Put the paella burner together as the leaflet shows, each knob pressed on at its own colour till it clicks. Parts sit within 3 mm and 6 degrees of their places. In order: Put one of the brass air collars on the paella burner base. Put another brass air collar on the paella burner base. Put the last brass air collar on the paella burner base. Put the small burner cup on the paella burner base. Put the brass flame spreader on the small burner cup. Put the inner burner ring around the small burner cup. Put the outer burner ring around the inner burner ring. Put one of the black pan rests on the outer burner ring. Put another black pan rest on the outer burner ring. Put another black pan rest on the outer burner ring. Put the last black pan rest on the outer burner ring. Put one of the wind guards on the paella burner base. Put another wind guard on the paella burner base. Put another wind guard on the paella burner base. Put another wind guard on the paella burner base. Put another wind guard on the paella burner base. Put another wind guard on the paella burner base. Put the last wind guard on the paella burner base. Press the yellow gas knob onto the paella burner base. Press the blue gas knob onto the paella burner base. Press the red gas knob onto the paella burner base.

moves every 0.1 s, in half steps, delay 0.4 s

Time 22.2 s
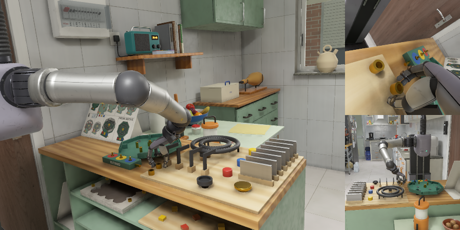C512 R483595475500600500409500541033t512516605i520562606m505562606r491534556e475519410

Rt500506500i500494500m500494500
hold
Rt500506500i500494500m500494500
Rt500505500i500495500m500495500
Rt500501500i500498500m500499500
Rt501511497i499493498m500494498r500500499
Rt502520492i499489496m500490495r500500497
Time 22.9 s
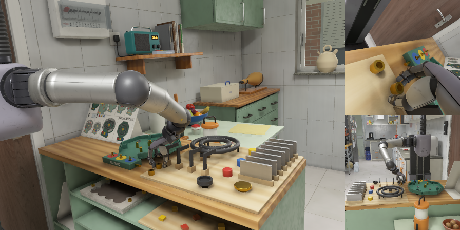C512 R482596475500600500409500541025t513520605i520558606m505558606r491534556e475519410

Rt502524491i498487496m499488495
R498488500t502521492i498488496m499490496
R498466500i498487496r500500498
R493440511500502500500t502519493i499488496r500500498
